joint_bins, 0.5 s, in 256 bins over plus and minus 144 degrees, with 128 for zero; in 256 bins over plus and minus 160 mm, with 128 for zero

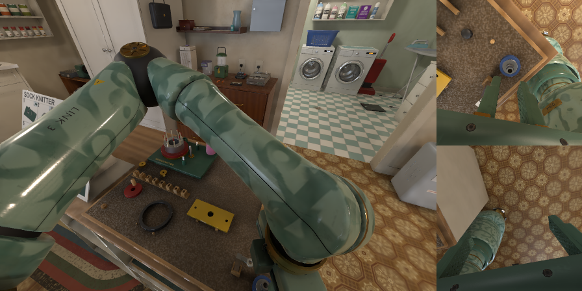R joints 145 76 -108 119 158 -132 93, 402 -363 232, -1 0 -100, 0 -100 0, 110. L joints 123 8 -100 124 128 -88 78, 320 -12 115, 1 0 -100, -87 -49 -1, 26. Torso joints 222. Base. Camera 197 35 469, 73 33 -60, 41 -91 0

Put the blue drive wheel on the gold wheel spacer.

128 128 128 128 128 128 128 255 124 126 124 128 121 130 129 60 128 128 128 128
